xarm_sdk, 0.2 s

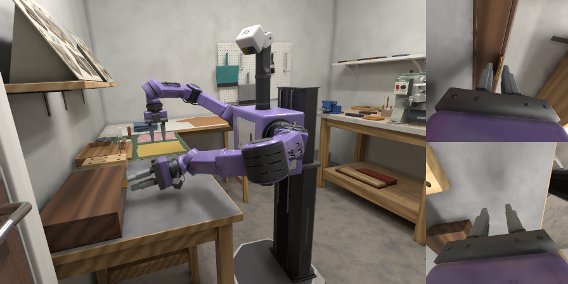R 492 -113 142, 0 0 -100, -100 -6 0, 38. L 585 168 70, 98 5 -19, 19 1 98, 23. Base. Camera 487 905 376, -22 -94 -26, -97 24 -5
right.set_servo_cartesian([492.3, -113.0, 141.8, 179.7, 0.1, -86.4])
right.set_gripper_position(341)
left.set_servo_cartesian([585.3, 167.7, 69.5, 100.8, 0.1, 93.1])
left.set_gripper_position(204)
base.move(0.0, 0.0, 0.0)

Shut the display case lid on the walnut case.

right.set_servo_cartesian([491.9, -112.9, 142.1, 179.8, 0.1, -86.4])
left.set_servo_cartesian([552.0, 176.4, 93.0, 114.3, -0.2, 93.1])
left.set_gripper_position(312)
base.move(0.2, 0.0, 0.0)
